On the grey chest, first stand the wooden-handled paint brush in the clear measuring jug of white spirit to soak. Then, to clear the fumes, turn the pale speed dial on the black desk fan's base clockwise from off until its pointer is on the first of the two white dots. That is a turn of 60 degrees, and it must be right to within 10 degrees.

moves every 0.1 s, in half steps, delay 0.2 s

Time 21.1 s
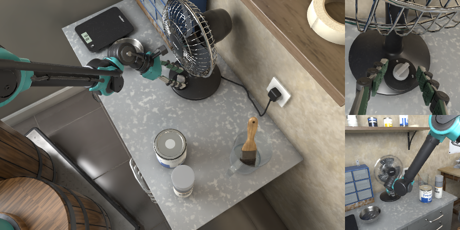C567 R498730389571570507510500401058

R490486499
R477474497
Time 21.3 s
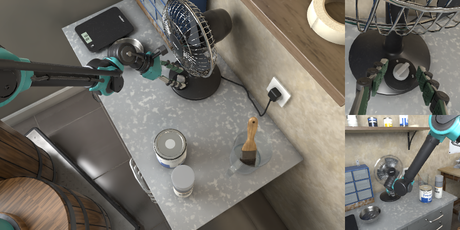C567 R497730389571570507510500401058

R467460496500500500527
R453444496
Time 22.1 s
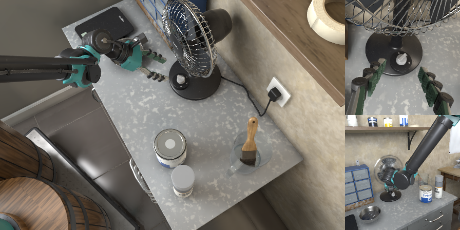C567 R480710388571570507510500401078

R494492499
hold
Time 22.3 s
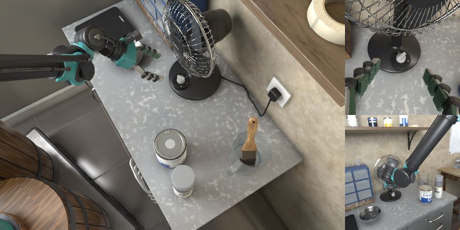C567 R478708388571570507510500401085

hold
hold
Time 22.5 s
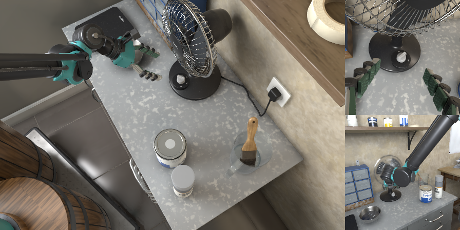C567 R478708388571570507510500401085

hold
hold
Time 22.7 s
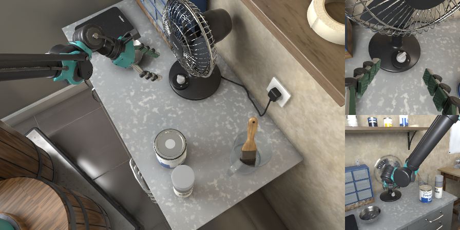C567 R478708388571570507510500401085

hold
hold
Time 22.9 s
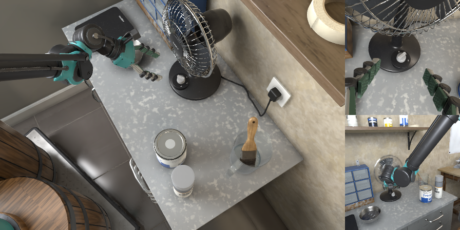C567 R478708388571570507510500401085

hold
hold
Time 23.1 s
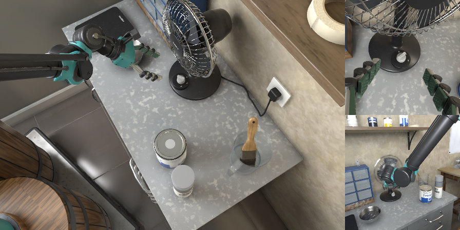C567 R478708388571570507510500401085

hold
hold
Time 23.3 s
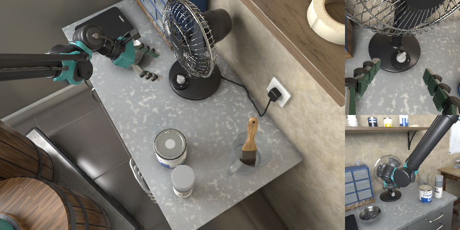C567 R478708388571570507510500401085

hold
hold
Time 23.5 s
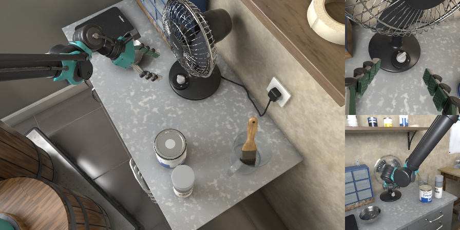C567 R478708388571570507510500401085

hold
hold
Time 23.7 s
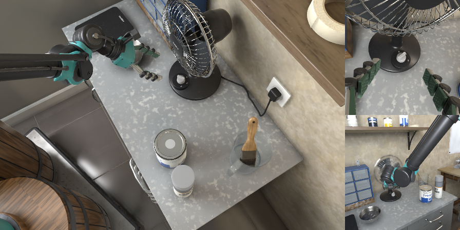C567 R478708388571570507510500401085

hold
hold
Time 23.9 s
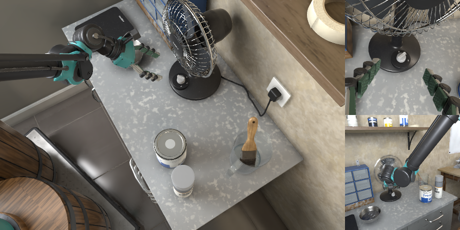C567 R478708388571570507510500401085

hold
hold
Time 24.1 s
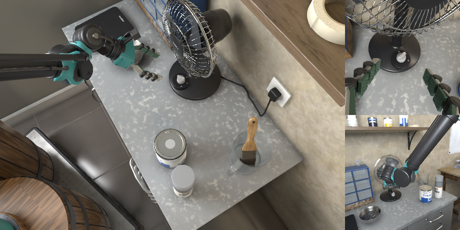C567 R478708388571570507510500401085

hold
hold
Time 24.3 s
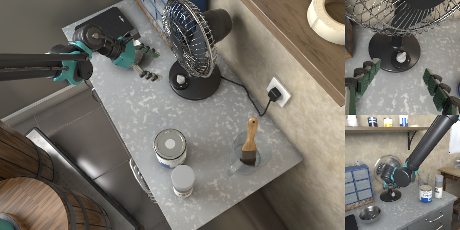C567 R478708388571570507510500401085

hold
hold
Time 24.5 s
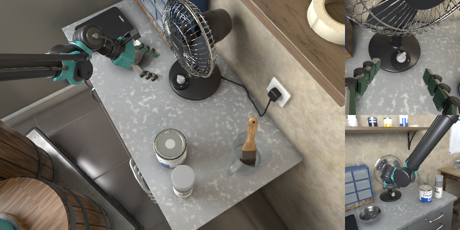C567 R478708388571570507510500401085

hold
hold
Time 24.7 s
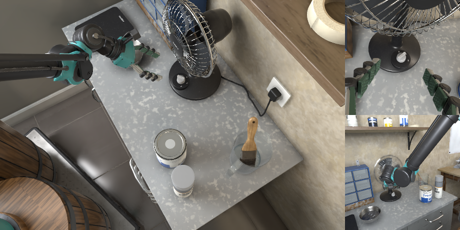C567 R478708388571570507510500401085

hold
hold
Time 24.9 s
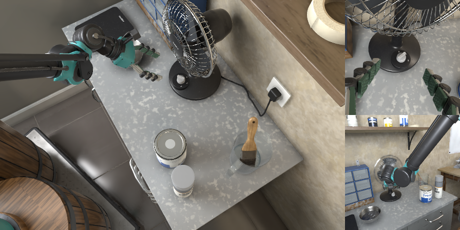C567 R478708388571570507510500401085

hold
hold
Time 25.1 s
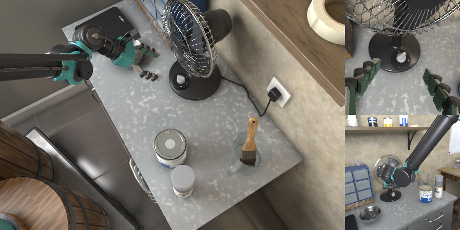C567 R478708388571570507510500401085

hold
hold
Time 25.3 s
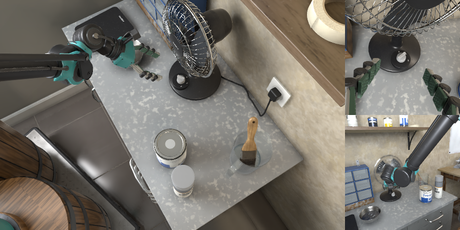C567 R478708388571570507510500401085

hold
hold
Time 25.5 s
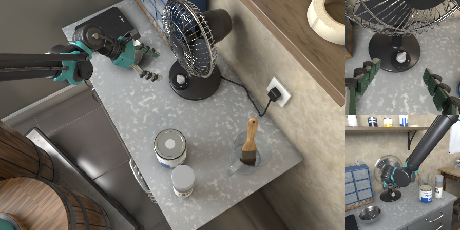C567 R478708388571570507510500401085

hold
hold
